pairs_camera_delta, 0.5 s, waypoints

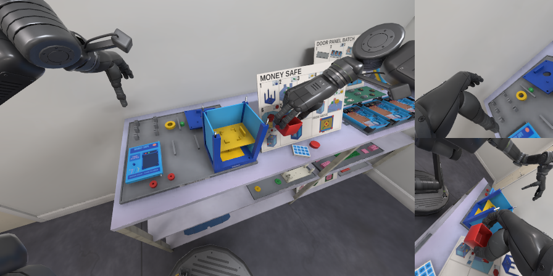R 256 -51 439, -4 52 85, -95 25 -19, 45, tips 15 15 124, 24 75 125, 6 75 125, -10 43 56, -22 41 51. L -247 -153 426, -1 48 88, 15 87 -47, 96, tips 15 14 123, 21 -107 124, 4 -107 125, -13 -108 121, -27 -102 103. Base. Head 12 38. Camera 471, -3 -68 -73

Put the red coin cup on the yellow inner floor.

R: position x=-103 y=-90 z=-71 rotation rx=+0.8 ry=+0.9 rz=+0.2 grip=-15 thumb thumb_x=+1 thumb_y=+19 thumb_z=-3 index index_x=-1 index_y=-10 index_z=-2 middle middle_x=+0 middle_y=-9 middle_z=-2 ring ring_x=+0 ring_y=+0 ring_z=+0 little little_x=+0 little_y=+0 little_z=+0 | L: position x=+0 y=+0 z=+1 thumb thumb_x=+0 thumb_y=+1 thumb_z=+0 index index_x=+0 index_y=+0 index_z=+0 middle middle_x=+0 middle_y=+0 middle_z=+0 ring ring_x=+0 ring_y=+0 ring_z=+0 little little_x=-1 little_y=-3 little_z=-2 | base forward=+0 left=+0 turn_left=+0.0
